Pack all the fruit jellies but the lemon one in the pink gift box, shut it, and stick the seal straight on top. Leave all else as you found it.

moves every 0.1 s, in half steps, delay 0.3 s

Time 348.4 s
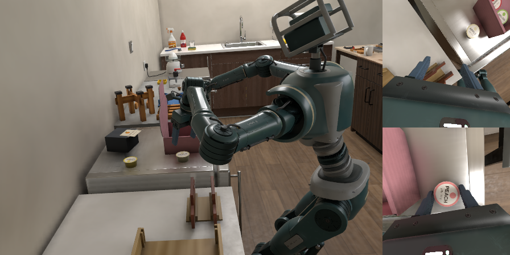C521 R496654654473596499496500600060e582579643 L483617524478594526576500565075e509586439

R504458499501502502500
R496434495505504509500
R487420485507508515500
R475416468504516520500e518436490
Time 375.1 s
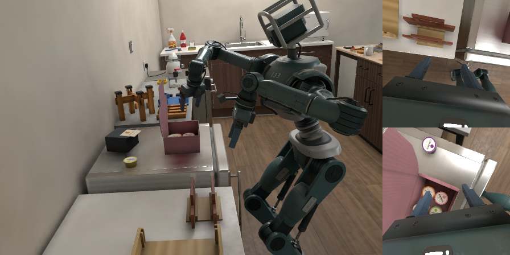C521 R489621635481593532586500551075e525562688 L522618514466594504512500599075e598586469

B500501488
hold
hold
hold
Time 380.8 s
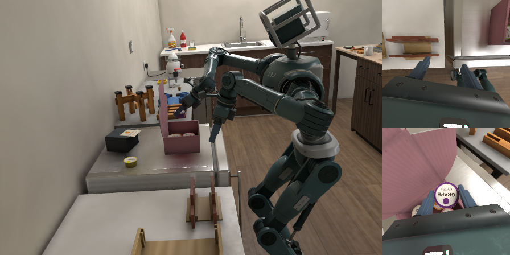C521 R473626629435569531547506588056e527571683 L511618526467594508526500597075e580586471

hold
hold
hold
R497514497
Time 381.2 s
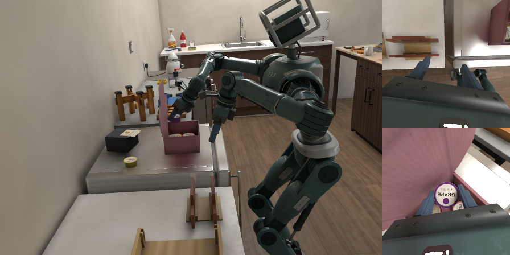C521 R469628621447577536556500583056e524574670 L511618526467594508526500597075e580586471

R494532496
R497550497
R499556498
R499550498
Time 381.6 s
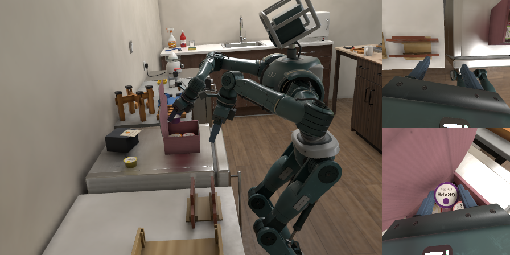C521 R468630620447577536556501583056e524574670 L511617526467594508526500597075e580586471

R500538500
R500528500
R500522500500502500509
R500512500
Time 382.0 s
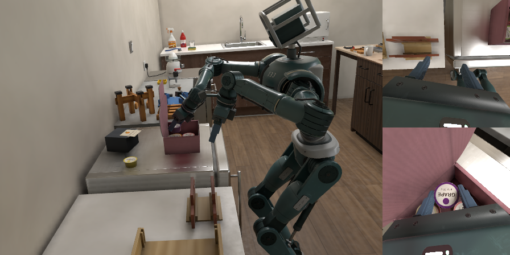C521 R468641620447577536556500583056e522581668 L511618526467594508526500597075e580586471

hold
hold
hold
hold
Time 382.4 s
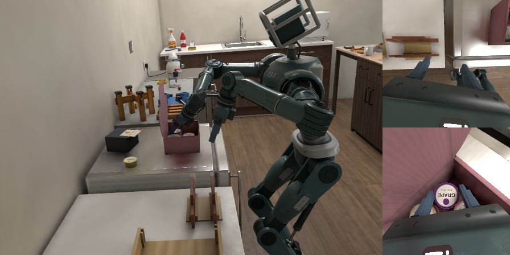C521 R468646620447576536557500582065e522583668 L511618526467594508526500597075e580586471

R500478500 L490498516497510499460
R500450500502498499460 L477496533497522497460
R503428503503490495460 L462494552495536497460
R507414508505478490460 L452488566492546496460
R512410517509456482467 L445476570489550497466
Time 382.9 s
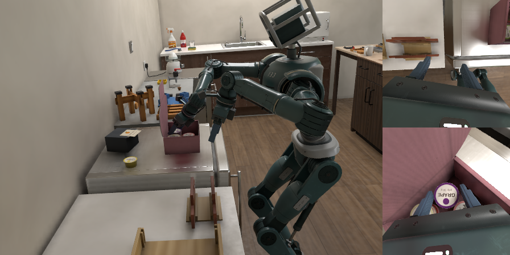C521 R468644620447576536556500583065e522582668 L510617528468594509529501596069e578585471

R518416524513438475500 L441468565489550499500
R523420526514430470500e532452572 L438460562490548501500e424462552
R525422526514426470500 L437454558489548504500e429458559
R526422527514424470500 L434454557489548504500
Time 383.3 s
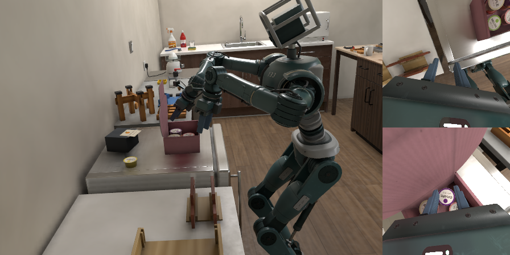C521 R469626621447580529539493592032e525572675 L499614541474596512558505581033e560578478

R524424530514424472500 L434460555490546501500
R519424532513424475500 L430468556491548497500
R509432533512422477500 L427476559494550494500
R481464533508422479500 L428490557496548489500
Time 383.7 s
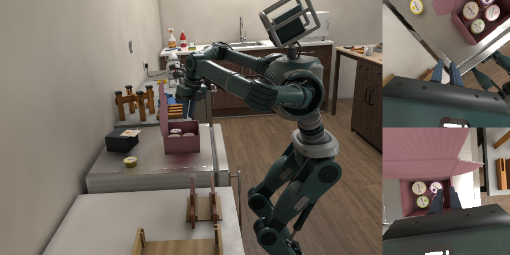C521 R475608627455589509482481597017e532563690 L485605554478597513584512554017e544570491

R454496534506422479500 L429500552496546487500
R439518532503422478500 L442504542496536489500
R437524533503424478500 L461506527499524490500
R448522527503434484500 L477502514500516494500
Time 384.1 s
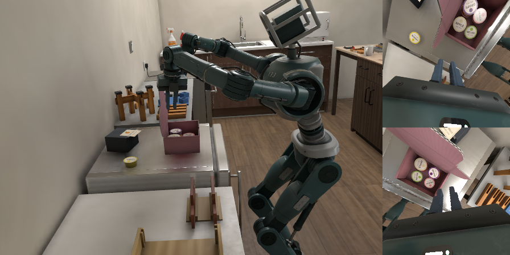C521 R476594635471596494429483568017e535562695 L470600567489598514598508519017e529567511

R459518522503450489500 L488502508499508498500
R473510515504468492500 L495500504
R488506508503484497500
R495502504502494499500
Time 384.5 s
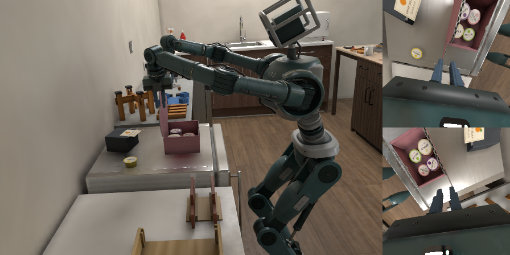C521 R463599642493599485402496520017e529567686 L460601574501599514600500497017e522567529

hold
hold
hold
R503514501 L496516501
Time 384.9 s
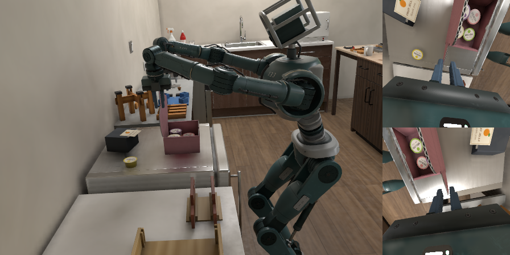C521 R460600644500599486400500504017e527568678 L460601574501599514600500496017e521567530

R507530502 L493532504
R504540501 L496542506
R501540496498500501497 L497542505500500500497
R500538494 L499538504
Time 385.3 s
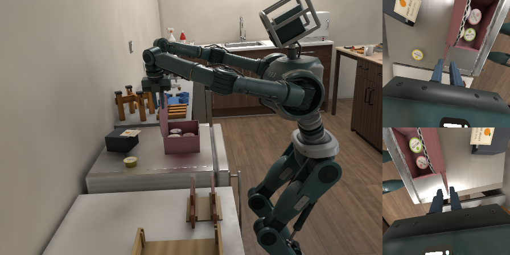C521 R460603644499599486400500504017e527569679 L459603575500599514600500497017e521567530

R501530496500500500497 L499532504500500500497
R499518498 L501520504
R499506498500500500497 L501506502500500500497
hold
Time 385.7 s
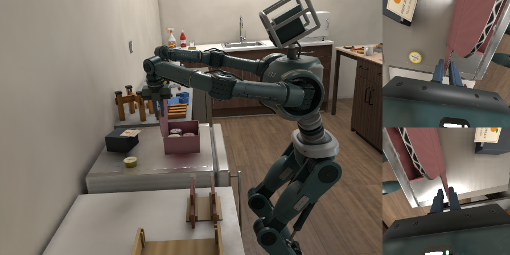C521 R461611643499599486400500504011e527573683 L459612576500599514600500497011e520572529

R500500500500500500497 L500500500500500500497
hold
hold
R503500501500506500500 L502500499500494500500
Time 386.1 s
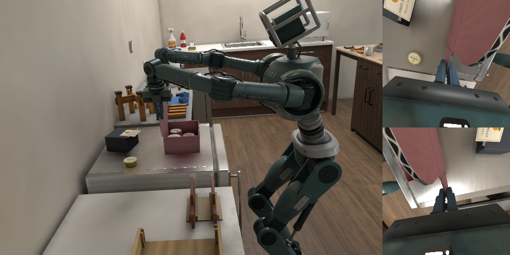C521 R461613643499599486400500504003e527574684 L459613576500599514600500497003e520573528

R506500500500516500500 L506500500500484500500
R510500499500528500507 L511500501500470500507
R514500498500540500500 L515500501500460500500
R516500497500546500500 L516500503499454498500
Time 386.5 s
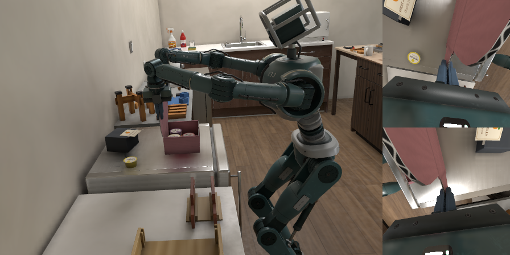C521 R461613643499599486400500507002e527574684 L459613576500599514600500500002e520573528

R517500494500550500500 L516500503501452497500e509488482
R517498493499550498500 L516500505499450498500
R516498491499550498500 L517500507499450498500
R513498489500550500500 L516500510500450500500
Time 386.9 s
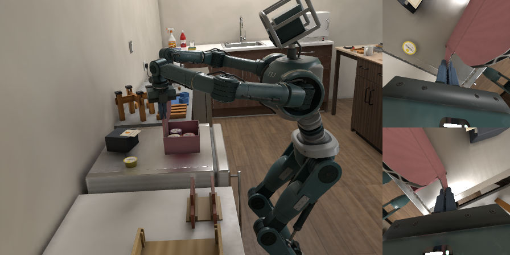C521 R464613642494599487407499537003e528574689 L462613577495599513595500531002e522572523

R513500487500550500500 L514500510500450500500
R513500487499550498500 L513500513499450498500
R510500486499550498500 L513500513499450498500
R510500484500550500500e502482493 L511500515500452500500
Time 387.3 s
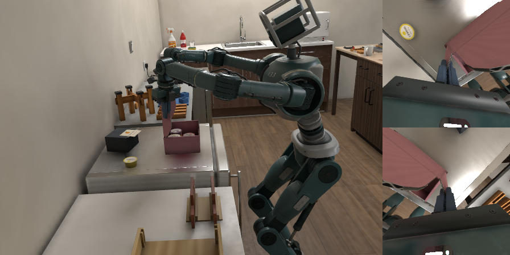C521 R467613640490599490428500569003e530573692 L465613578490599511577500564003e523570520

R508500485500550500500e501484491 L509500516500452500500
R507500483500548500500 L508500518500450500500
R505500484500548500500 L508500518500450500500
R508502480499550504500 L510502518501452504500
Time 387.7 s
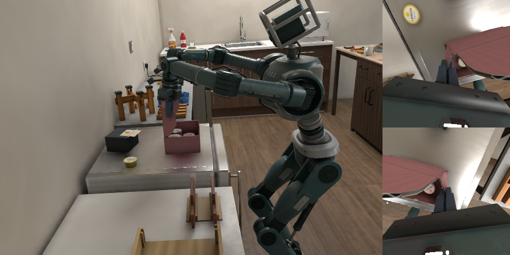C521 R469613637487599494460500591003e530571692 L468613581487599507547500588002e524568521

R511504482499546511500 L512504517501454510500
R517508486498534520500 L517510513502466520500
R523512493498520526500 L522514510502482527500
R526516496499510530500 L525516505503492530500
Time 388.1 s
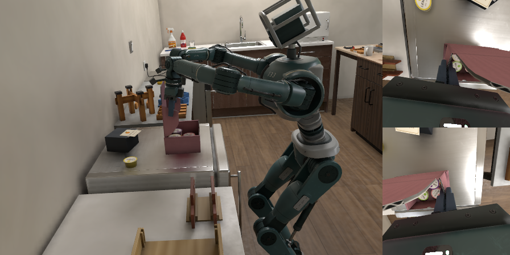C521 R471613634482598500496499600003e530568689 L470614584483598502511500599002e524565524

R524518496499502530500 L526520502502496531500e517490469
R525520498502500531500 L523522499502500531500e515492474
R525520498502498531500 L523524499501502529500
R521522500501498529500 L520526498501502529500
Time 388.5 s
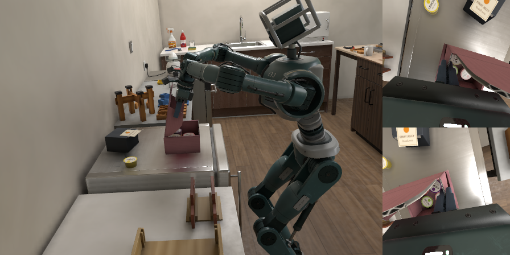C521 R476616632462593503511501599003e533567695 L475616586462593500497499600003e526563519

R518524498501498529500 L520528498501502529500
R516524499502498527500 L518528498500500527500
R516522499502498527500e499510504 L515526500500500525500
R512518498500500519500e498506501 L510522499500502519500
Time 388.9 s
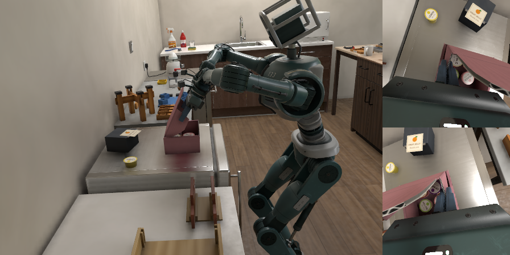C521 R481620632440580503509503600003e536568701 L479620586440580501499497600003e529562514

R506510498499500511500 L506516500499502511500
R502504499501500504500
L502508499500500500500
R499500498
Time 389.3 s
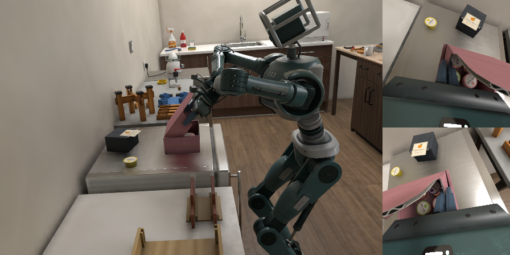C521 R484624632427568503508504600003e536570702 L482625586426567502500497600003e528565513

hold
R499500498500498500500 L500506500499500496513
hold
R500500500500500500500
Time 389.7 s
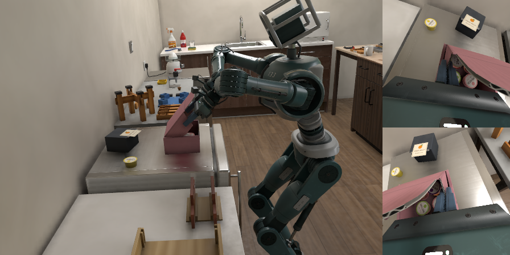C521 R484625632426567504508503600003e536571702 L483625586425566502499496600002e528565513

hold
L502496499
L516484499
L531472498502500499500e512480492
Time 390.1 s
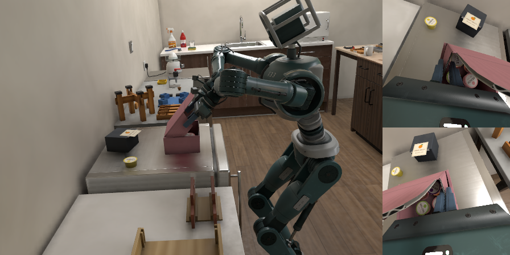C521 R484625632426567503508503600003e536571702 L483626586426567502499497600015e528566514

L535466497513502494500e524482471
L532468496527502487500e533500445
L525476492549502476500e548526415
L516480491565502468500e565548395
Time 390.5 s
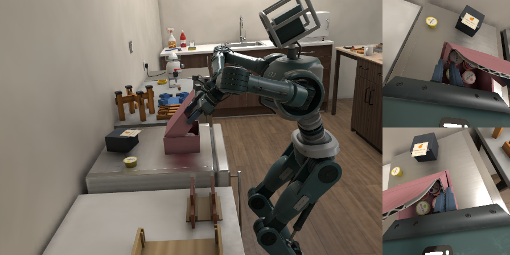C521 R484625632426567503508503600003e536571702 L487621586426568503500495600015e529563513

L510482484572500464500e576560398
L508482479572500462500e581558413
L503480472572498462500
L502480468570494463500
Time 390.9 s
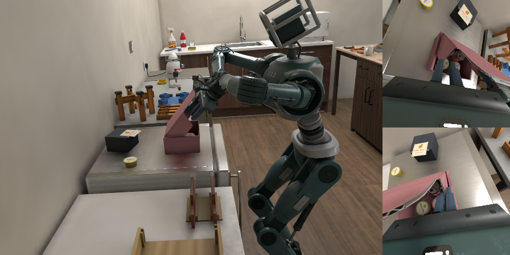C521 R484625632426567503508503600003e536571702 L492616584441573533496456590015e540568495

L501480464569494459500
L497480465566496458500
Re500498500 L495478477566500456500e529550484
L495476491564508452500e504546499
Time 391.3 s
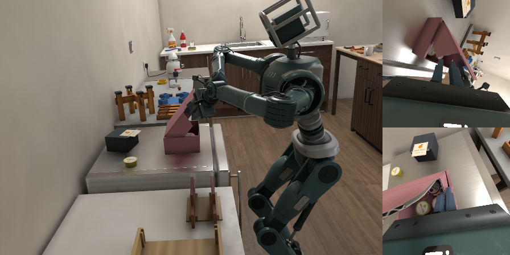C521 R484625632426567503508503600003e536571702 L493612577459560569475420555015e557581479

L492476513559520449500e469540514
L489472531556528451500
R497500499 L490476535545528458500
L493480530536524467500
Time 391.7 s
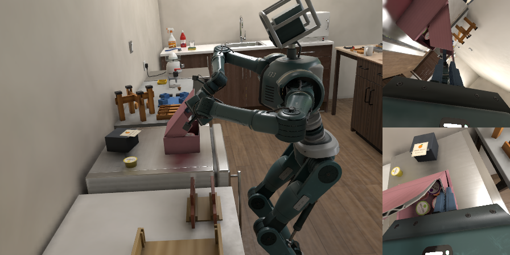C521 R484625632426567504508503600003e536571702 L492607572477531592446417514015e564591475

L496488520523516480500
L497494511511508490500
R500500500 L499498504505504496500
L501500502
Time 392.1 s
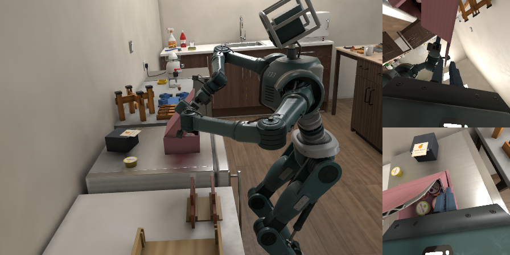C521 R484625632426567504508503600003e536571702 L489602579501503600425434503015e552599482

hold
hold
L499500511
L499498523
L500498532
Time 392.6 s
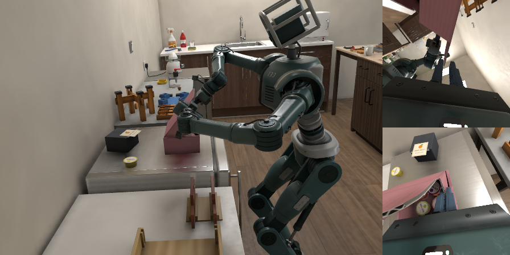C521 R484625632426567503508503600003e536571702 L489602580504500600424436503015e550601484

L500500534500500500497
L502502531
L502500525500500500497
hold
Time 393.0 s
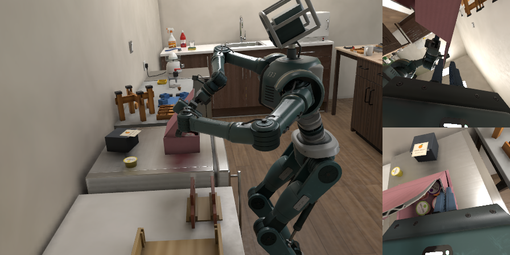C521 R484625632426567503508503600003e536571702 L489602584504500600424435503015e547601485

L499500503500498500497
hold
L500500500500500500497
hold
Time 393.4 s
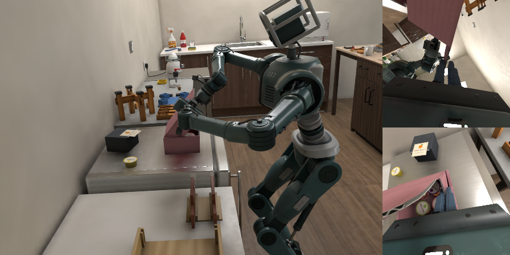C521 R484625632426567503508503600003e536571702 L489602590504500600424435503009e545602487

hold
R500500500500500500513 L500498500501500502507
hold
L501500502500500500500
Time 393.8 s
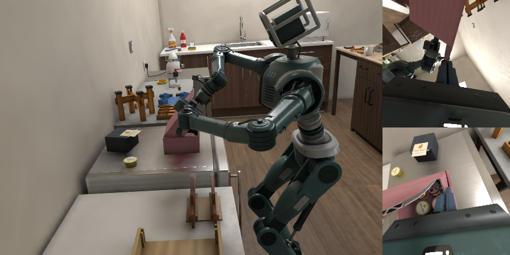C521 R484625632426567504508503600003e536571702 L489602589503500600424436502002e545602487

hold
R502498499
R517486501 L502500499
R530472503500498500525 L502500499501502502500
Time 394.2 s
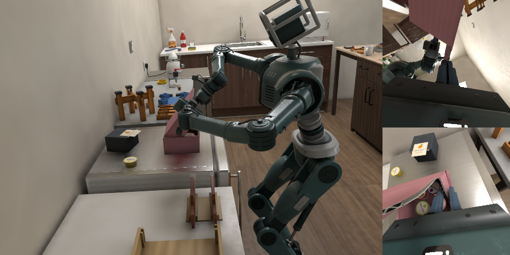C521 R484625632426567504508503600016e536571702 L489602590503500600424435502002e545602487

R538462519498496501500 L506504500499500511500
R539458542494494500500 L511510501502500525500
R534460567491490497500 L517520501502500546500
R521464584490486495500e607516602 L523530499501500563500
